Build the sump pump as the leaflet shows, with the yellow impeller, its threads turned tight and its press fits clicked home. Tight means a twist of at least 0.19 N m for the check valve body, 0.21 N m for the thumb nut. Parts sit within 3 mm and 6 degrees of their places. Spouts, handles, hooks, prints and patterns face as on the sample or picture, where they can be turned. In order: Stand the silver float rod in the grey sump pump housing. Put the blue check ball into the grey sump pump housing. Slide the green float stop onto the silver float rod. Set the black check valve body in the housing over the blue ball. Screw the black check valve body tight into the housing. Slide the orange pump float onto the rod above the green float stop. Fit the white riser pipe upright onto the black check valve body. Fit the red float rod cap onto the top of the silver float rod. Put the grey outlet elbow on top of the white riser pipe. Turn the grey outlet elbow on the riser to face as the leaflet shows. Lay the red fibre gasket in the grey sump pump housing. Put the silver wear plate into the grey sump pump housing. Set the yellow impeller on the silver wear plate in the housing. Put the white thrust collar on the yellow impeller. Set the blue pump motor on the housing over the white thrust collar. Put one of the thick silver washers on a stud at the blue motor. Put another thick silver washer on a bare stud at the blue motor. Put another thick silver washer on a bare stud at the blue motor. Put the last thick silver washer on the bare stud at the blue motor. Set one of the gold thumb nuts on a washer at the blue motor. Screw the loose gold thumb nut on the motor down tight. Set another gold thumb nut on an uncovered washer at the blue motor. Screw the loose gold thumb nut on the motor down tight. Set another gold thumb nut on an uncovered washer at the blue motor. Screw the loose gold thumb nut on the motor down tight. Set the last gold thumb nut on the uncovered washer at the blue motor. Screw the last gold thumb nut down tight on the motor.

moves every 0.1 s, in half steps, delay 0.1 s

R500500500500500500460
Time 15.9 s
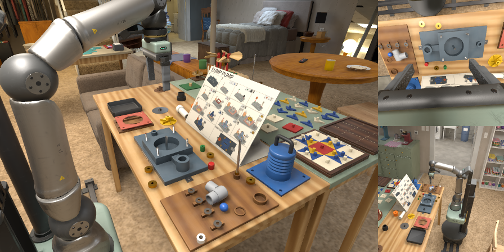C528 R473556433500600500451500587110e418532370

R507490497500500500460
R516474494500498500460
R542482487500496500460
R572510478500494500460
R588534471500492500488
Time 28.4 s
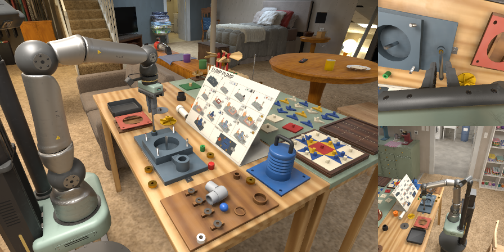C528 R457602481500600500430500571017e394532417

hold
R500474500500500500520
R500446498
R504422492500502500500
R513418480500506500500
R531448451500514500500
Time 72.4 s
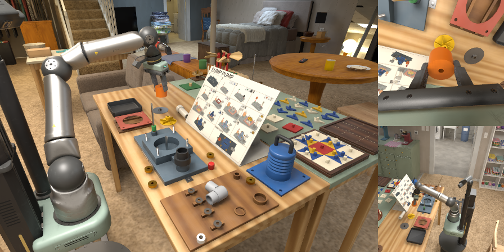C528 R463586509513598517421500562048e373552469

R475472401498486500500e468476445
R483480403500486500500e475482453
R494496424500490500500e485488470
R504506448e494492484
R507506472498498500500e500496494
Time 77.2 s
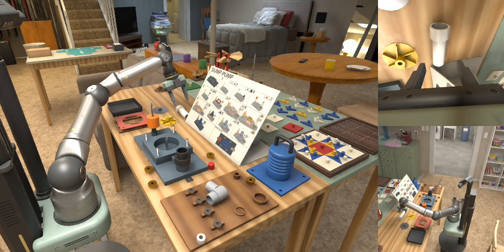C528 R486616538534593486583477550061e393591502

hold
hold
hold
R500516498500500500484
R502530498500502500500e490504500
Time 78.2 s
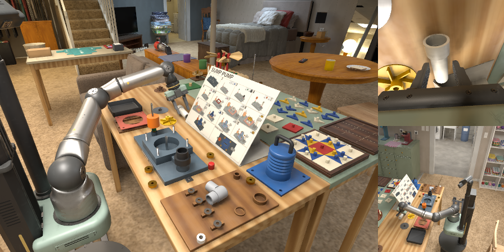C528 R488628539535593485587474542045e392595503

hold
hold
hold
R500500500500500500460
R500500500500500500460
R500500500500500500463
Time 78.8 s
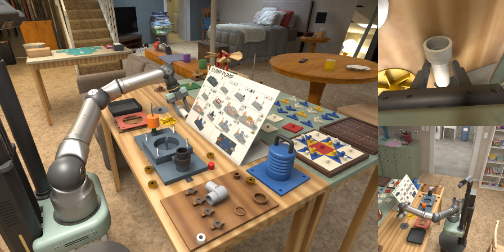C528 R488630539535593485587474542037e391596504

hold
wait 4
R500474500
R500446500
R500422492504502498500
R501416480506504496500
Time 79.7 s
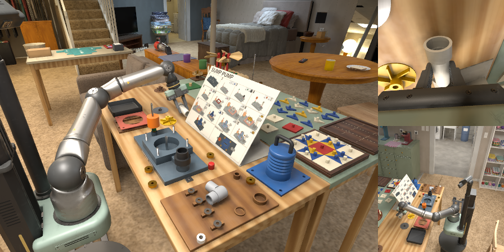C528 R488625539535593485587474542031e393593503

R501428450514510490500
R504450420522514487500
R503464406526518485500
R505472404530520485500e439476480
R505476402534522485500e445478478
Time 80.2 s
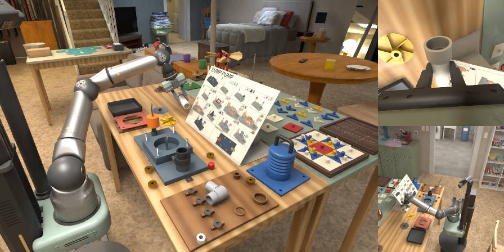C528 R489608523542591496588461527031e383582497

R505478402536522487500e453472475
R505480402540522487500e459468471
R505480402542522489500e465464467
R503480402544522491500e475460463
R503482402546522493500e483454459
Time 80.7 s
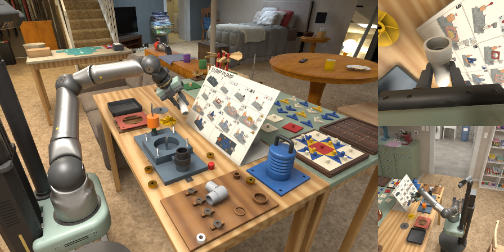C528 R490602496554582519584446491031e370574490

R505484402546520493500e491448456
R505484402546520495500e501444452
R503484402548518497500e512442446
R503484402548514499500e524440441
R503486402546512501500e534438435
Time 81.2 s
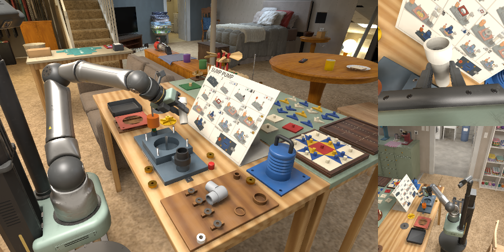C528 R491597469564565541576455452031e369559477

R503486400546512503500e542438429
R503488400544508505500e548440421
R503492400542506505500e553442414
R501494400538506505500e553448406
R501498404532504505500e551454403
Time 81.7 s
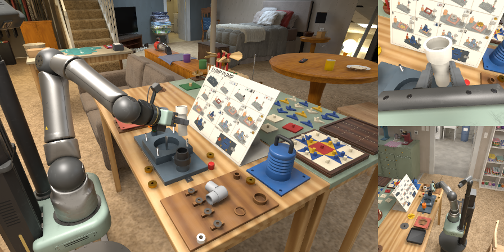C528 R492594441567545559571484432031e381542456

R502508424524502505500e543468415
R502516448516502502500
R499510476508500500500
R500504494
hold
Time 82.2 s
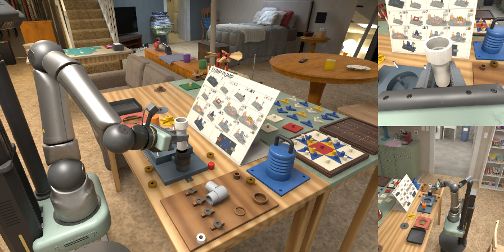C528 R492596423567534566570500429031e390535436

R500500500
R500500500
R500506500
R500512500
R500512500
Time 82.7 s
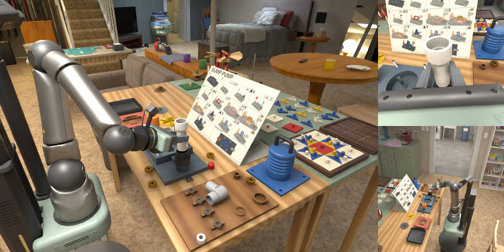C528 R492597423567534566570500429031e391534435

R500510500
R500510500
R500510500
hold
hold
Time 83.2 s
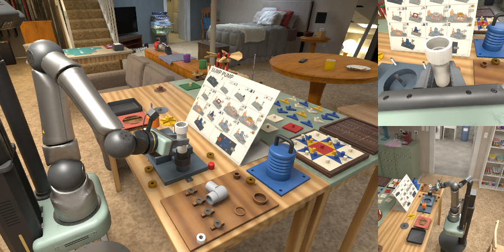C528 R492599423567534566570500429031e391534433

hold
R500514500
R500526500500500502500
R502526502498500504500
R502520502496500504500
R502522502
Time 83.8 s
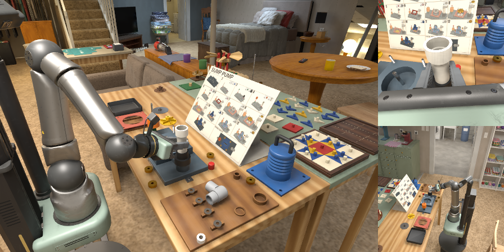C528 R492602423567534566570500429031e392533430

hold
R502522504494500506500
hold
hold
R500510502498500502500
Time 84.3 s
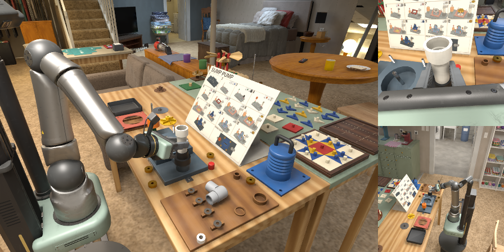C528 R492602423567534566570500429031e392533430

R500498500500500500500
R500496500
hold
hold
hold
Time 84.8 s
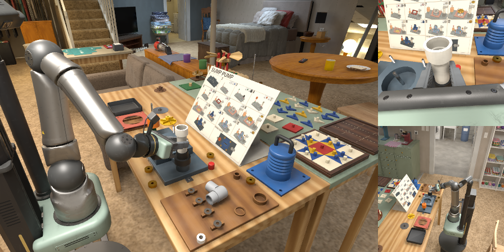C528 R492602423567534566570500429031e392534431

R500486500e500502516
R500474500
R500472500
R500474500
R500482500
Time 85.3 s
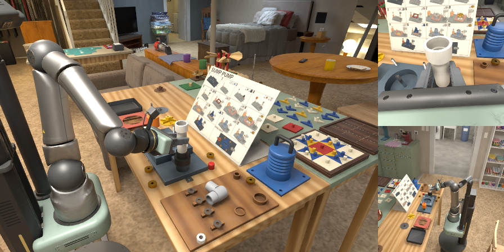C528 R492598423567535566570500429031e391534434

hold
hold
hold
hold
R500508500
R500514500
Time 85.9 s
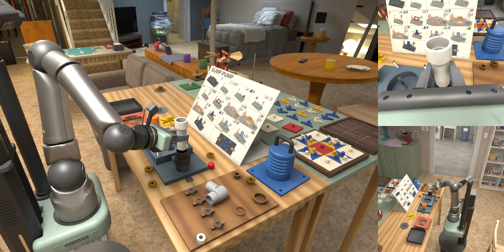C528 R492595423567534566570500429031e390534436

R500514500
R500512500
R500512500
R500512500
R500508500
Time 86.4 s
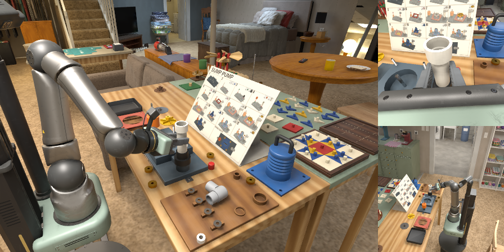C528 R492599423567534566570500429031e391534433

hold
hold
R500510500
R500520500
R500520502
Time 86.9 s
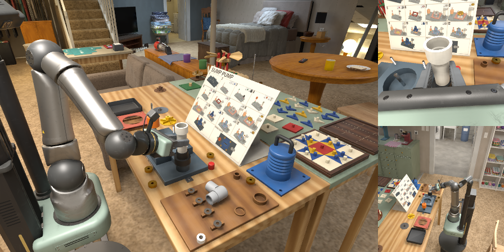C528 R492601423567535566570500429031e392534432

R502516502498500502500
R502520502496500506500
R504526504494500506500
hold
hold
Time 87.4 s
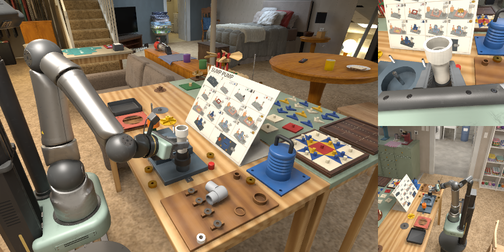C528 R492602423567534566570500429031e392533429

hold
R502510502498502502500
R500498500500502500500
R500496500500500500500e502502510
hold
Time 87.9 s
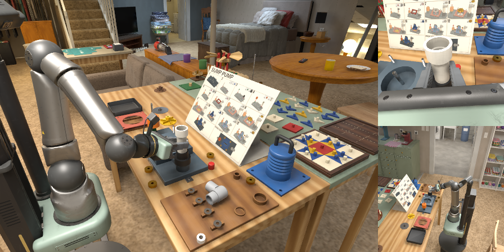C528 R492603423567534566570500429031e392534430

hold
R500496500500500500523
hold
hold
hold
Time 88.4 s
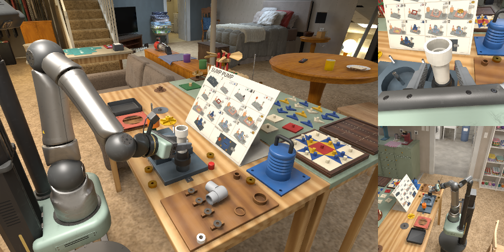C528 R492602423567534566570500429054e392534432

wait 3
R500478500
R500450500
R502426502498500502500
R510418502496500508500e487512546
R534444511485502524500e503506528
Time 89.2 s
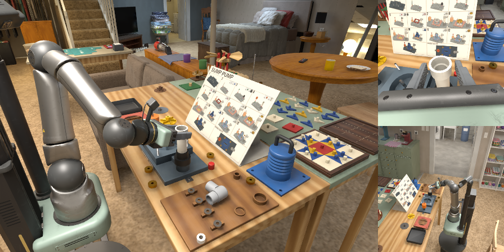C528 R492590423566536565570500429054e389535438

R560480518473506541500e518498497
R567504518469508547500e531492473
R560516514469508545500e539492461
R542520507473506535500
R526518505481506523500
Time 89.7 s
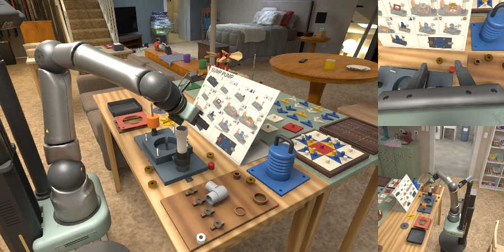C528 R507587427548573549565507424054e395535436

R518518505485506520500
R518520505485504520500
R518516503485504518500e523494453
R514514500486504514500
R510518502486504514500
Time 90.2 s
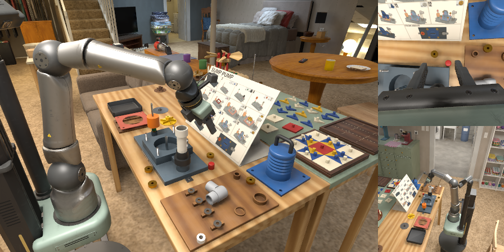C528 R512592428535587535560508420054e402533424

R510522504488504516500e542516559
R512522504488504516500e544520557
R510522502488504516500e544522553
R510530502483504520500e550528560
R510552498473508529500e574548584
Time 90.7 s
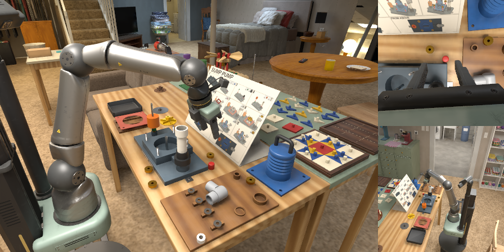C528 R515598429523595522556506417054e413537437

R510574498469510535500
R506590500475508527500
R500590496484506516500
R498574498492502508500
R500552500e510510508
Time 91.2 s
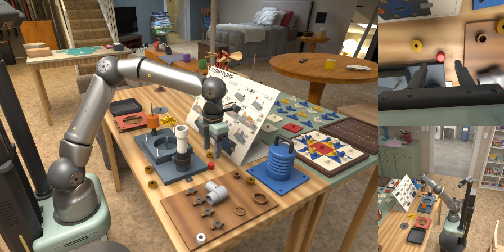C528 R516619428500600500549500413054e430551456

R498524498
hold
R500500500
hold
R500506500500500500482
R500520502
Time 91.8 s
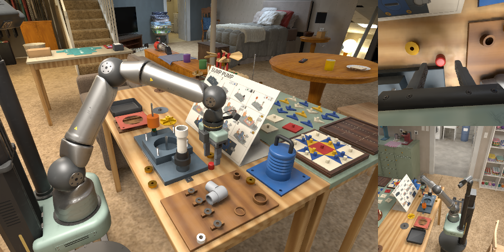C528 R516624428500600500549500413054e431552457

R500532502
R500536500
R500530500
R500516500
hold
